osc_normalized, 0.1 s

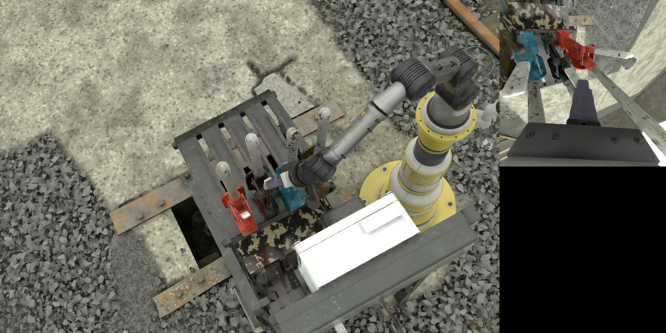R 392 -426 979, 3 -58 -81, 64 -61 46, 0. Camera 868 -157 2374, -34 -23 -91, -30 95 -12

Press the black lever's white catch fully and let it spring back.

[-0.037, -0.041, 0.019, -0.006, 0.038, -0.008, 0.99]
